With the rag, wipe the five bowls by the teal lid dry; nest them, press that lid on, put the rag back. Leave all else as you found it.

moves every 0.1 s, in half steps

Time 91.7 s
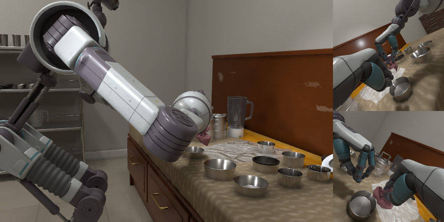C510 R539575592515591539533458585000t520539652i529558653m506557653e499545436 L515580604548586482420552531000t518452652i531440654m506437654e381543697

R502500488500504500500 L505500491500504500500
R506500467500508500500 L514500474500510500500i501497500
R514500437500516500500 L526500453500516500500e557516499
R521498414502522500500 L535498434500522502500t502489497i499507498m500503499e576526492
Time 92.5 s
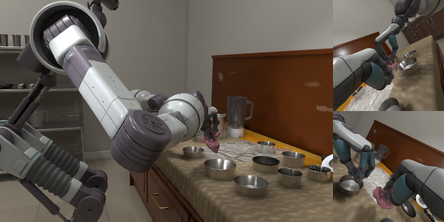C510 R546574560525591534556458571000t520539652i529558653m506558653e481545416 L528580579541586469432551553000t520446651i533439654m506437654e406553692

R524498396500528500500 L545496417498530500500t501499500i498500500m499500500e613498486
R524498396498530500500 L545496417498530500500t500503501i499497501m499499501e617490487
R526498396498530500500 L543496419500528500500t500503500m500499500e617484483
R523500398500528500500 L540498423500526502500e611480480
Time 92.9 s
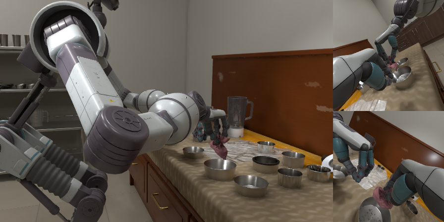C510 R552574537532591527570458558000t520539652i529558653m506558653e469541404 L537579561534586461445551566000t519449651i532435655m505436654e430552689

R520498410500524498500 L537498432500524502500e600478479
R515498431500518498500 L529498447498520500500t500497499i499502499m500501499
R512500457498512500500 L519498466498512500500t502486496i499510496m500505498
R507500481498506500500 L508500485t503477491i498516493m501508496
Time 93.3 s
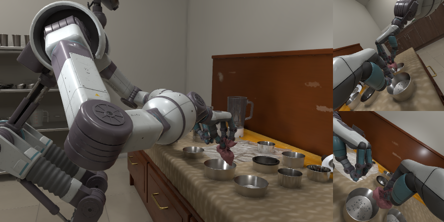C510 R555574525535591524575458550000t520539652i529558653m506558653e461536397 L542579551529586457453552572000t519448651i532437654m506437654e446548685

L502500496500502500500t503482493i499512495m501506497
Lt502491497i498506498m501503499
Lt500499500i498500500m500501500
Lt500504501i498497501m499499501
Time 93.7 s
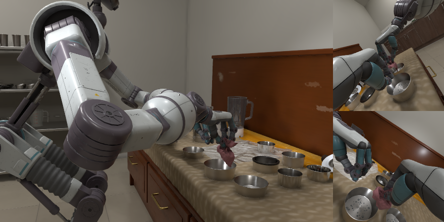C510 R555574524535591523576458550000t520539652i529558653m506558653e461536397 L542579551528586457454552572000t519448651i532436654m506437654e447548684

hold
Li500499500
hold
Lt500497499i500503499m501501499
Lt502487495i499509496m501505497
Lt503477490i499516493m501508495
L500502500t502483493i499512495m501506497
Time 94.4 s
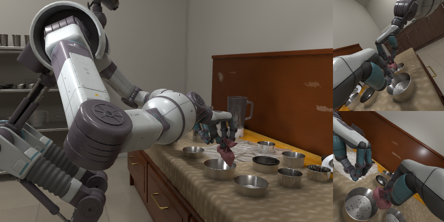C510 R555574524535591523576458550000t520539652i529558653m506558653e461536397 L542579551528586457453552572000t520447650i533438653m506437653e447548685

R501502506497504508500 L504510501496508499500t501491497i498505498m500503499
R500506514496508516500 L510522501492516497500t501500500i497498501m500501500
R502508516496508518500 L515528506490516497500t500505501i498495501m499499500
R502508514494508515500 L513526508490514497500i499497501
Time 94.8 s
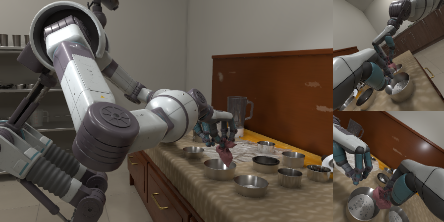C510 R555575526529594520581465547000t520539652i529558653m506558653e465538400 L543583551526583451460555573000t519447650i532438654m505437654e452541687

R502504512494506513500e531506522 L514522504493512495500
R500504514494506513500e531504522 L514522502493512495500
R502506516494508517500 L510532501490514497500t501497500i500503500m501501500
R501512522493512523500 L508550503492512497500t502486496i499510496m501505498e471568460
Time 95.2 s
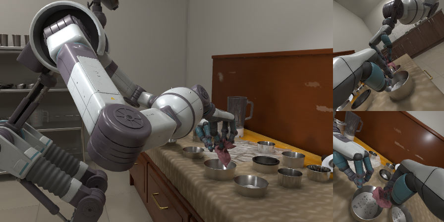C510 R555576529519597514587477544000t520539652i529558653m506558653e472540405 L546588551523579444469561573000t519450651i532436655m505436654e450549682

R503518527490514529500 L504558502494508497500t504477491i498516493m501508496e478554465
R504530529490514529500 L504546501i498514493e487534476
R501546526491510523500 L502530500t502488495i498508496m500505498e492518487
R497562520494506515500 Lt501496498i498502499m500502499e497506496
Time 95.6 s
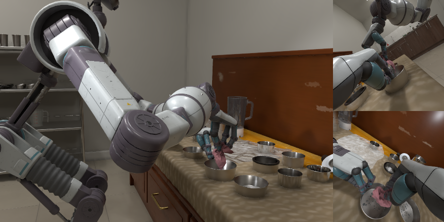C510 R554583534501600507593497537000t520539652i529557653m506558653e481545416 L547597552522577440473564572000t519445650i533439653m505437654e446557677

R498570512 L498508500t501501501i498502500m500503500
R499576506 Lt502501501i498503500
R499574504
R502570502 Lt502498500i498504499
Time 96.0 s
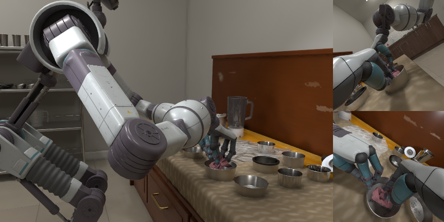C510 R554598536498600506593500536000t520539652i529557653m506558653e478551420 L547597552523577441473564572000t519448651i531438655m505437654e446557677

R500562500e487516504 Lm501503499
R500546500
R500528500 Lt503497500
R500514500 Li499505498
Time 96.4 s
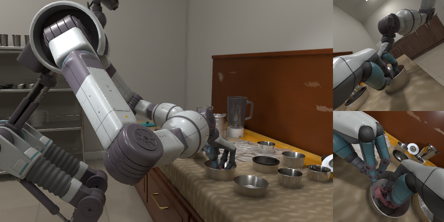C510 R554608536498600506593500536000t519539652i529557653m506558653e476554421 L547597552523577441473564572000t519448652i531438655m506437654e446557677

hold
hold
hold
hold
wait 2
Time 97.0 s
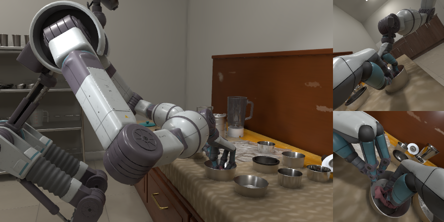C510 R554608536498600506593500536000t520539652i529557653m506558653e476554421 L547597552523577441473564572000t519448652i530438655m506437655e446557677

R500506514 L500506498
R499506526
R488508531
R477508521
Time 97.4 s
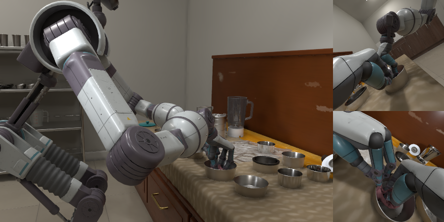C510 R553608540498600506593500536000t519539652i529557653m506558653e477556424 L547597552523577441473563572000t519448652i530438655m506437655e446557677

R473508503
R476508483
R489508464
R502508456e487476464 L500506500
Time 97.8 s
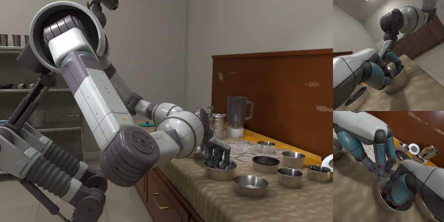C510 R549608537498600506593500536000t520539652i529557653m506558653e474556421 L547597552523577441473563572000t519448652i530438655m506437655e446557677

R520508458
R530508468
R534508488
R532508504
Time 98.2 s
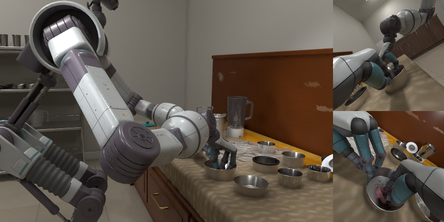C510 R554608532498600506593500536000t519539652i529557653m506557653e475552418 L547597552523577441473563572000t519448652i530438655m506437655e446557677

R523506521
R514508534
R499508540
R485508540
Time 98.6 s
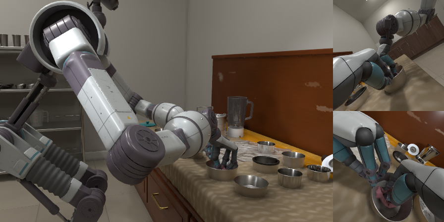C510 R556608538498600506593499536000t519539652i529557653m506558653e478555423 L547597552523577441473563572000t519448652i530438655m506437655e446557677

R472508529
R466508514e494506501
R469508494
R475508477 Lt503499500i500503499m500502499
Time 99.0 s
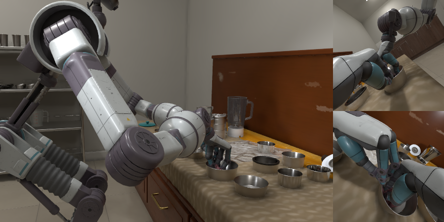C510 R550608541498600506593500536000t519539652i529557653m506558653e477557424 L547597552523577441473564572000t519448652i530438655m506437655e446558677

R489508462
R504508456 Lt503500500
R517508460 Lt502500500i500503499
R528508469
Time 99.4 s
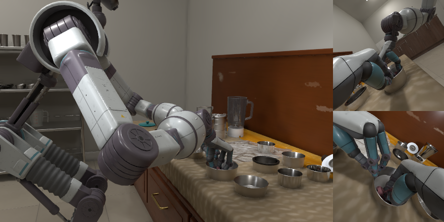C510 R551608533498600506593500536000t520539652i529557653m506558653e474553418 L547597552523577441473563572000t519449652i531438655m505436655e446558677

R534508486 Li500502499
R532508504
R523508521
R511508536e520512531
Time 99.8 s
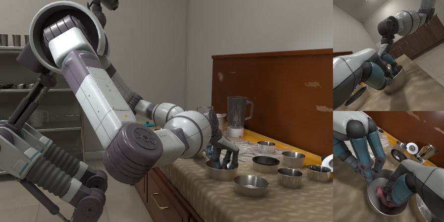C510 R556608534498600506593500536000t519539652i529557653m506557653e476553420 L547597552523577441473563572000t519449652i531437655m505436655e446557677

R497508540
R485508540 Lt502501499
R472508529
R466508514 Li500502500
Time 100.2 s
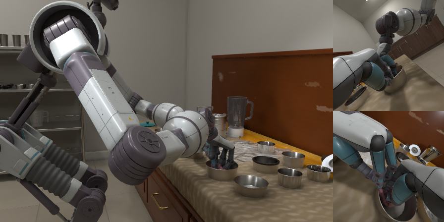C510 R554608541498600506593500536000t519539652i529557653m506558653e478556425 L547597552523577441473563572000t519449651i531438655m505436655e446557677

R469508494
R475508477
R489508462 L500504500
R503508460
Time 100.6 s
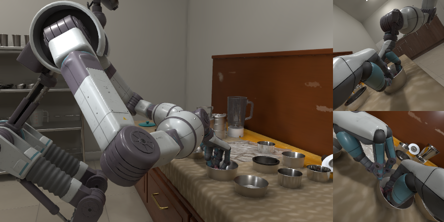C510 R549608537498600506593500536000t520539652i529557653m506558653e475555421 L547597552523577441473563572000t519450651i531438655m505436655e446557677

R517508474
R525506491
R520488501e518490504
R512464504
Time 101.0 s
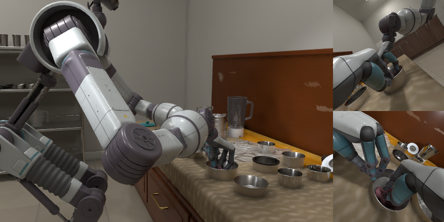C510 R553606535498600506593500536000t519539652i529557653m506558653e476553419 L547597552523577441473563572000t519450651i531438655m505437654e446557677

R508432503
R505414505
R506406499
R503410492500500498500e522464489 L500502500
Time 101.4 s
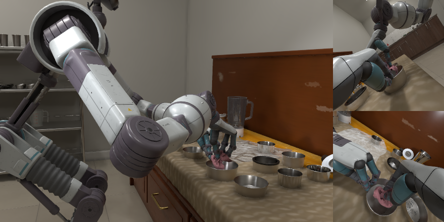C510 R554588535499600506593499536000t519539652i529557653m506558653e480549419 L547597552523577441473563572000t519450651i531438655m505437654e446557677

R500422482502500488500e502466472 L500484500
R493440475505500476500e477476461 L500462500504500502500
R489462472508502471500e456486454 L500438500510500503500i500498500m500499500
R490476470508502469500 L500426500515500506500
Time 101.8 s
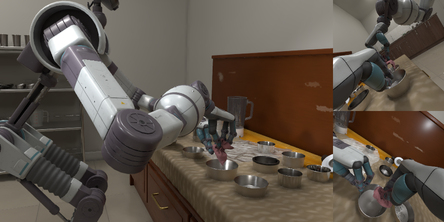C510 R554576530515598510592482534000t519539652i529557653m506558653e477543411 L547588552521580444472560575000t519450651i531438655m506437654e450550681

R489488472506500467500 L500434502517500506500
R489492474506500467500 L499452504515500506500
R491492479508500473500 L500474502509500505500t501499501
R492494483507500479500 Lt501495499i499503498m501502499
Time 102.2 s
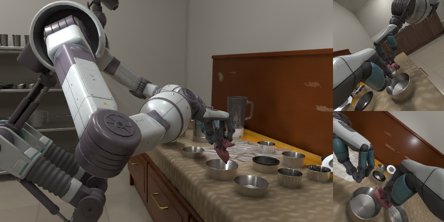C510 R553574526534593514587463533000t519539652i529558653m506558653e465542403 L546579552519586452469552580000t520450651i531436655m505436654e459535687

R495500491 L500502500500500500500t502490497i499506497m501503498
R499502496501500494500 Lt501497499i499502499m500501499
Lt501501501i500500501
Li500500501
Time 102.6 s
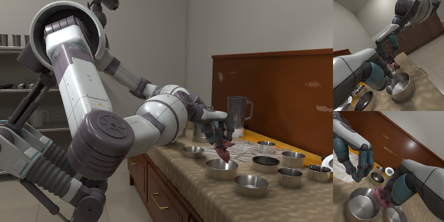C510 R552574525540590516584457533000t519539652i529558653m506558653e461543401 L546579553519586452469552580000t520449652i531435655m506437654e459535687

Lt501500500i500501499
Li500501499
hold
R500500498500502500500 Lt501499500
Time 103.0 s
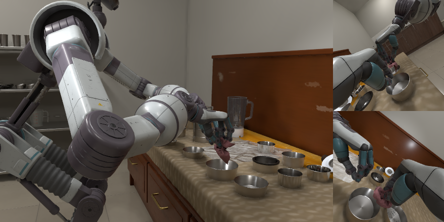C510 R552574525540590515584457532000t519539652i529558653m506558653e461543401 L546579552519586452469552580000t520449652i531435655m506437654e459535686

R506500483500510500500 L512500485500508500500e520504484
R515502466500518500500 L528502467500516500500i499502499
R523504450500524500500 L547502448500524500500
R528502441500530500500e494500497 L559502435500530500500t501499500
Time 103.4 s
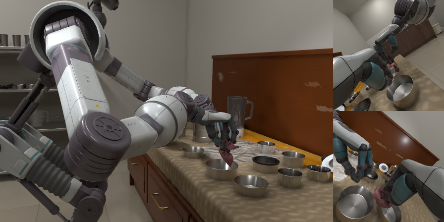C510 R555574518541590511588457523000t519539652i529558653m506558653e459544401 L552580546514586450478552583000t520450652i530436654m506437654e466539679

R526502439500532500500 L562500429500534500500
R526500437500532500500 L564500430502534500500
R526502439500532500500 L564502430502532500500i500502500e589502387
R528500439498534500500 L562502427500532500500e588490380
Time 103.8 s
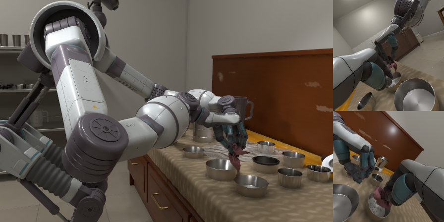C510 R562574503542591500591458499000t519539652i529557653m506558653e458544401 L566580529499586448502552586000t520449652i530435655m506437654e484543656

R528500439498534500500 L562502429500532500500e585482374
R526502439500532500500 L561500433502532500500
R523502447500528500500 L550502444502526500500
R517502460498522500500e507506507 L536500456502518498500
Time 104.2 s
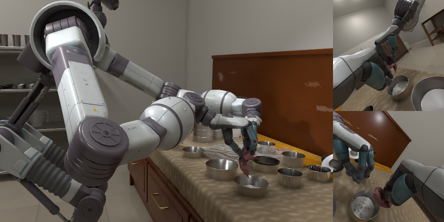C510 R567575490541591491588458479000t519539652i529557653m506558653e458547403 L577580516487585449520552583000t520450652i530436655m506437654e500539629

R509500479498512500500 L521502479502508498500
R503498492
hold
hold
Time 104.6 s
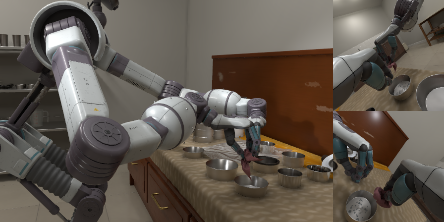C510 R568575488541591489588458477000t519539652i529557653m506558653e459546403 L579580515487586450522552583000t520450652i530436655m506437654e503537622

L500500500500500500500t501498500
Lt502498500i499502499
hold
R504502502501498504500 L496508499498496500500t502498500
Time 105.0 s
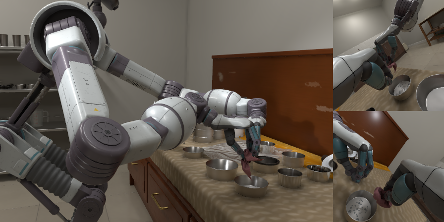C510 R568575488541591489588458477000t519539652i529557653m506558653e459546403 L579580515487586450522552583000t520449652i530436655m506437654e503537622

R509506507504494513500 L490524499492488501500i500502499
R515510510505490521500 L486540498486480502500
R519514512507488525500 L482550498483474504500e447564533
R521516513509486527500 L484558498484476502500t501499499e448562526
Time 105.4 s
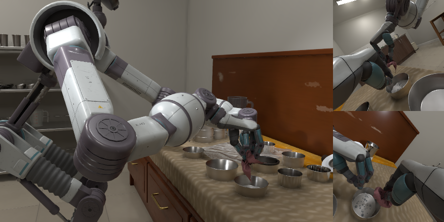C510 R570577491529596495594470481000t519539652i529557653m506558653e462545404 L576587514492581442511558581000t520449653i530435655m506437654e496547627

R523516513510486530500 L486566498488484500500e459552505
R523520513510486530500 L492564499494492501500
R522528515511484528500 L498546498
R516544516509486523500 L500526500
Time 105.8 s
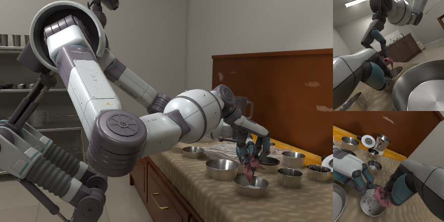C510 R574583494506600504599494492000t519539652i529557653m506558653e469543406 L575599513496578437504563577000t520449652i530435655m506436654e490555626

R512556516506492517500 L500512500t502495499i500505499m500502500
R506568513503496508500 Lt502496500i500506499m500504500
R505572509e494522511
R501572504 Li499507498
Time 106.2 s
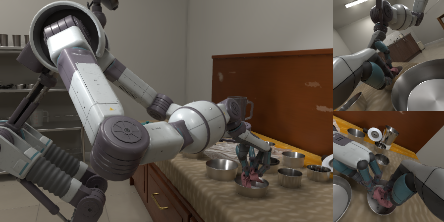C510 R575597497500600506600500495000t519539652i529557653m506558653e470547410 L575599513497577437504563577000t520449653i530437655m505437655e489555626

R502568500
R500558500
R500544500
R500526500
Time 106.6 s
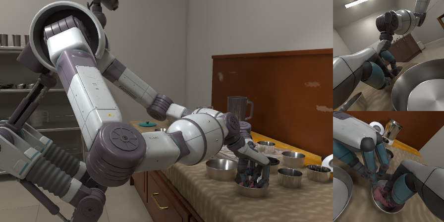C510 R575608497500600506600500494000t519539652i529557653m506558653e467551412 L575599513497577437505563577000t520450653i530438655m505437655e489555626

R502512500
R500506500
hold
hold
